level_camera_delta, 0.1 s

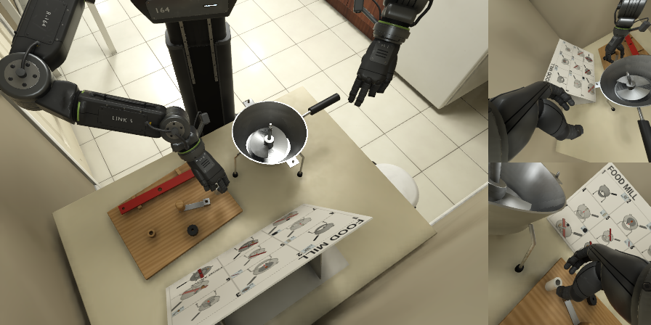R -85 776 360, 0 100 0, 72 0 -70, 31, tips 13 17 105, 20 61 106, 5 61 106, -8 33 55, -18 33 50. L 239 552 468, 0 100 0, 42 0 91, 36, tips 12 -15 105, 20 -64 105, 5 -64 106, -8 -34 56, -18 -33 50. Base. Camera 857, -1 88 47, 100 1 0

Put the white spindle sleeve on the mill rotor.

R499503500500500500501t500500500i500499500m500499500r500500500l501500499 L500500500500500500501t500500500r500500500l500500500 B500500500
